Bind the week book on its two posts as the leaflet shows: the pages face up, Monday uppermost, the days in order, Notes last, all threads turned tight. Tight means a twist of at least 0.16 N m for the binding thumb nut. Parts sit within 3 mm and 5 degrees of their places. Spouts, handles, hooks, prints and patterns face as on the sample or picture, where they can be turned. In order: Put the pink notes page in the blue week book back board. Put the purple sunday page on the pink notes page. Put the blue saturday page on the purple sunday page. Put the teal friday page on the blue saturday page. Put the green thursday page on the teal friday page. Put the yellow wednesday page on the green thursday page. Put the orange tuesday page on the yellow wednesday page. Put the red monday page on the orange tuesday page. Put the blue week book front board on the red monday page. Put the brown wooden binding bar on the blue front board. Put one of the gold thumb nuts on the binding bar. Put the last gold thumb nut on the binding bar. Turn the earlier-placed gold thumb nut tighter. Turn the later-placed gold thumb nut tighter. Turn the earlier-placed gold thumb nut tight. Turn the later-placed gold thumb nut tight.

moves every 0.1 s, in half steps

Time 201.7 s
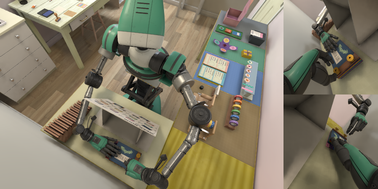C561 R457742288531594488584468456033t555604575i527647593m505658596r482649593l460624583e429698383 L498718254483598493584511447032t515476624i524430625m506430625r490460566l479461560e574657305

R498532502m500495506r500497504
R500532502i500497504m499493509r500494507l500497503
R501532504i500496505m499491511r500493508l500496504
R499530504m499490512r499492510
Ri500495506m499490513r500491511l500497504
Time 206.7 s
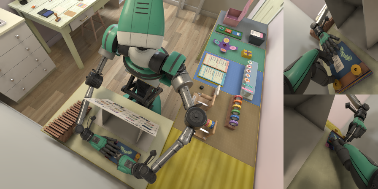C561 R457742287535593485582462457030t555604575i527644597m505654601r483645597l460623585e429699384 L487723261483598493585510448031t509476624i524430625m506430625r490460566l479461560e570660304

Ri499496504r500489511 L537502525t506495500
Rm500483516 L544502496t505502501
Ri500497503 L534502473
R499534504i500496504 L518504466t502504501
Ri500496504 L504502467
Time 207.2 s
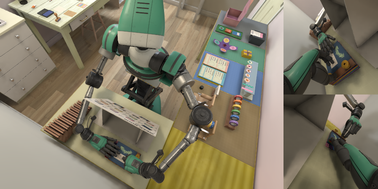C561 R457742287534593485582463457030t555604575i527643597m505654601r483645597l460623585e429699384 L495723259483598493585511448031t515476625i524430625m506430625r490460566l479461560e577660306

L496502468
L488502472
L481504477t496500500
L473504487t495499499
Rm500482516 L465504497t494496499
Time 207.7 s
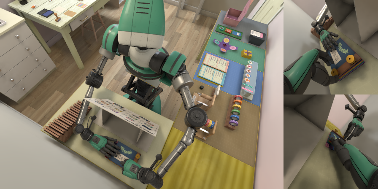C561 R458742287534593485582463457030t555604575i527643597m504654602r482645597l460623585e429699384 L493723254484598493585511448041t517486625i524430625m506430625r490460566l479461560e571661304

L459504512t495491498
L457504529t497486498
L480504546t503483498
Ri499497503 L511502549t506487499e549490511
L539502525t504497500e551492513
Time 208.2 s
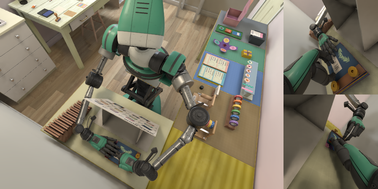C561 R457742287534593485582462457030t555604575i527643597m505654602r483645598l460623585e429699384 L489723263483598493585510448027t513471623i524430625m506430625r490460566l479461560e574661305

Ri499497504m499482516r499490510 L544502498t503503501e532498508
L534504475t501505501e511500504
Ri499497504 L518504466
L505504464
Ri499497503 L498502468t499502501
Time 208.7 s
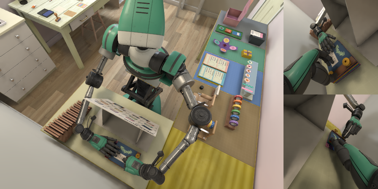C561 R458742288534593485582462457030t555604575i526643597m504654602r482645597l460623585e430699384 L495723258483598493585511448031t518476624i524430625m506430625r490460566l479461560e576661306

Ri499498502 L493502475
L492504479
Ri500497503 L501504482t495499500
L513504481t495498499
L513502485t497498499
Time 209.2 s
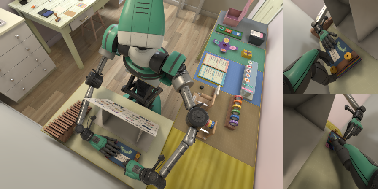C561 R457742287534593485582462457030t555604575i527643597m504654602r482645597l460623585e430699384 L497723254483598493585511448033t513477625i524430625m506430625r490460566l479461560e573662305

Lt501499500
Lt502500500
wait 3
Rm500481516 L499504496
L501506496
Rr500489510
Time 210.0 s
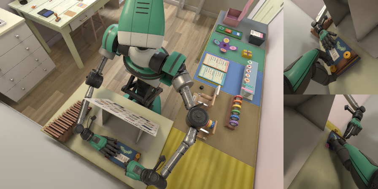C561 R458742287534593485582462457030t555604575i527643597m504653601r482645597l460623585e430699384 L497723253483598493585511448032t515477624i524430625m506430625r490460566l479461560e573662305

hold
Rm500481517
hold
L497502505500502500500
L493502518500504500500
Rr501489511 L490500520500506500500
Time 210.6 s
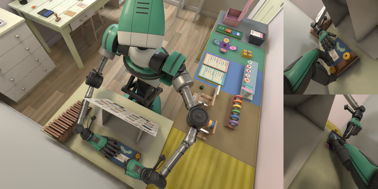C561 R458742287534593485582462457030t555604575i527643597m504654601r482645597l460623585e430699384 L497723255483598493584511447032t515477624i524430625m506430625r490460566l479461560e574662305

L483502505
Ri500498503 L476502492
L473504485
L471504487t497495499
Rr500490510 L466504494t496491499
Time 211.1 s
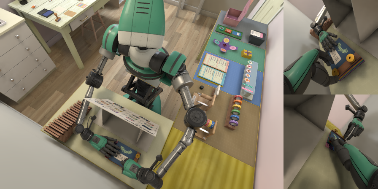C561 R458742287534593485582462457030t555604575i527644597m505653602r483645597l460623585e430699384 L493723255483598493583510446040t517485625i524430625m506430625r490460566l479461560e570662304

Ri499497503 L461504507t497488499e479496496
Rm499481518 L459504522t501486499e489492498
L475504537t504488499
Ri499498503r500489511 L504504544t503495499
Rm499482517r500489511 L529504533t502502500
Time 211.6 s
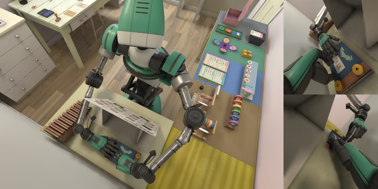C561 R457742288534593485582462457030t555604575i527644596m504654601r482645597l460623585e430699384 L486723261483598493583510445027t514472624i524430625m506430625r490460566l479461560e571661304

Ri500498502 L542502508t501505501
Ri500497503 L539502482
Ri499494506m499481517 L527504468
Ri500498502 L509504464
Ri500498501 L499504464
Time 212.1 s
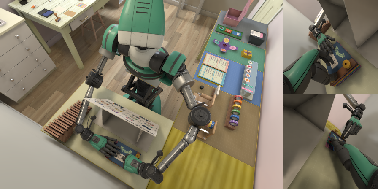C561 R458742288535593485582462457029t555604575i526642599m504653603r482644598l460623585e430699384 L494723260483598493583511445029t519473624i524430625m506430625r490460566l479461560e575661305

Ri500499500m500482516 L492502467t495504500
Ri501499499m501482515 L485502472t493505500
Ri501499499 L476504480t491505500e468496492
Ri502499499r502491509 L468504490t490504500
Ri502499498m503481515 L462504501t490501500
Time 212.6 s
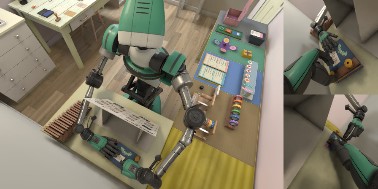C561 R458742287534593484582462456029t555604575i526643598m502653602r481644598l460623585e429699384 L491723255483598493583511446037t519482625i524430625m506430625r490460566l479461560e569661304

Ri502500497 L459504518t490497499
Ri501498499r503491509 L469506532t490492499
Ri501500498m504480517r503491509 L494506544t490487498
Ri501501497r503491509 L521504535t493489498
Ri500501499m504480517 L541502511t503497500
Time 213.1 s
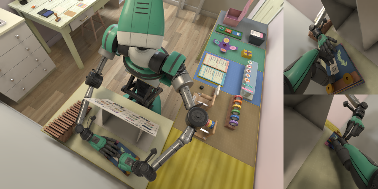C561 R457742287534593484581462455030t555604575i528643594m503654601r482645597l460623585e429700384 L488724263483598493583510446031t508476624i524430625m506430625r490460566l479461560e574661305

Ri499500502m504480518 L542500484t506500501
Ri499499503m505480518r503490510 L527502468t506502501e496498499
Ri499498504 L510502466
R503534507 L498502468
Ri499498503 L497504472
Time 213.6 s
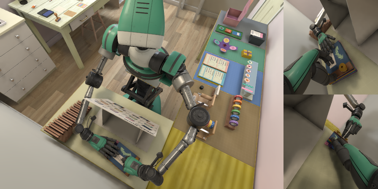C561 R457742287534593484581462455030t555604575i527644596m503654601r482645597l460623585e429699384 L494723257483598493583511445032t515477624i524430625m506430625r490460566l479461560e573661305

Ri499499502m505479519 L494502481
L499502484
Ri499499502 L511502484
L517502484
Rm506479519r502490511 L512502490
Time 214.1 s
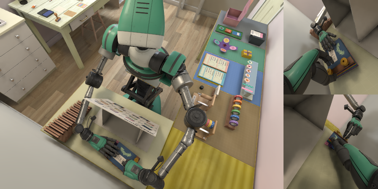C561 R457742287534593484581462455030t555604575i527644596m503654601r482645597l460623585e429699384 L495723254483598493583511445032t515477624i524430625m506430625r490460566l479461560e571662304

hold
Ri499499501
Rm506478519
Rr502488511 L500502500502502500500
Ri499498502m506478518 L499502506506504497500
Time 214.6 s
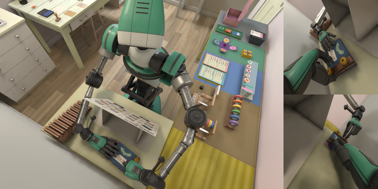C561 R457742287535593484581462455030t555604575i527644596m504654602r483645598l460623585e429699384 L496723254483598494583511445032t515477624i524430625m506430625r490460566l479461560e571662304

Rr502489510 L497502517509508494500
Rm506479517r502490510 L495502529513514491500
L497502535513516491500
Rm506479518 L501502536513514491500
L504502532509510492500e502490500
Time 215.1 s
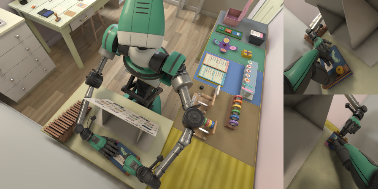C561 R457742287535593484581462455030t555604575i527644596m504654601r483645597l460623585e429699384 L496723263490599505577511437032t515477624i524430625m506430625r490460566l479461560e568662304

Rm506478518 L506502523
L507500515
L509502515
Rm505478519 L509502515t504498500
Ri498499502r500489510 L509502515t505497500
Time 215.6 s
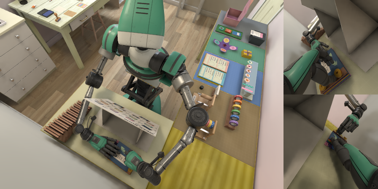C561 R457742287535593485582462456030t555604575i527644596m506654601r484645597l460623585e429700384 L498723267491599506576511436034t512479624i524430625m506430625r490460566l479461560e572660304

L509502515
Ri498498503m503478519r498489511 L509502515t506496500
Ri498499501m501477519 L509502515t507496500
Ri498499502r497488512 L509502515t508496500
Rr496489511 L509504513
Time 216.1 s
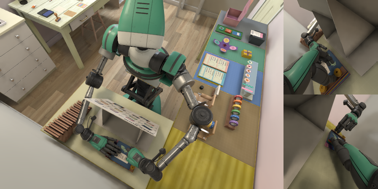C561 R458742288535593485582462458030t555604575i526644596m508654601r485645597l460623585e430699384 L500723271491599506576511436033t512478625i524430625m506430625r490460566l479461560e577660306

Rm499477519 L508504511t509496499
Ri499498503r495489511 L506502509t509496499
Ri500499501
Ri500498502m498477519r494489511 L502502502t510496500
Ri500499501m497477519
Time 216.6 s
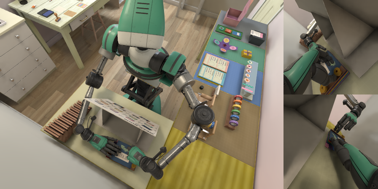C561 R458742288535593485583462459030t555604575i526644597m509653602r485645597l460623585e430699383 L501723272491599506576511436032t513477624i524430625m506430625r490460566l479461560e579660307

Ri500499500r493489511 Lt510496500
Ri500499501m496477520r493489510
Ri501498502m495477520r493490510 L491504504t511496499
Rr493490510 L480504510
Ri501497503m494477520r493489510 L472504524
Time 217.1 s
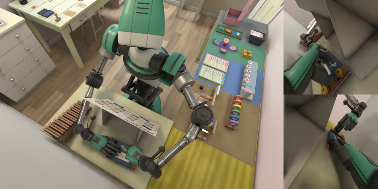C561 R458742288535593485583462459030t555604575i526644596m507654601r484646597l460623585e430699383 L499723273491599506576511436034t516479625i524430625m506430625r490460566l479461560e578660306

Rr492490509 L470504536e500494500
Rm493477520 L492504542t507495499e520492506
Rr493488510 L518504543t504498500e542494516
Ri502497503m494477519 L539504523t494502501e546498518
Rm494478519 L544502496t492504501
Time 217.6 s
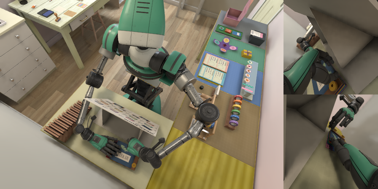C561 R458742288535593485583462459029t555604575i526643597m505653602r481644598l460623585e430699383 L501723283491599505576511436029t520474624i524430625m506430625r490460566l479461560e585659309

Ri502497503m494478518r495488510 L536504475
Ri503498503r496489510 L522502463
L507502460
Rm493478518 L494504458502500500500
L481504463t497501500
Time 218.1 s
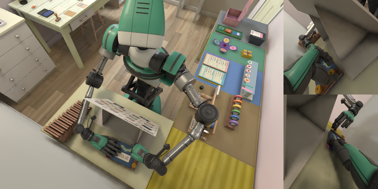C561 R458742288534593485583462459029t555604575i526643597m505653602r481644598l460623585e430699383 L505723276491599506576511436032t519477625i524430625m506430625r490460566l479461560e584660309

Rr497489510 L470504471
Rm493478518 L463504487t495499500
Rr497490511 L462504503t495496499
L465504519t497495499
Rr498489511 L468504533t499494499e500490502
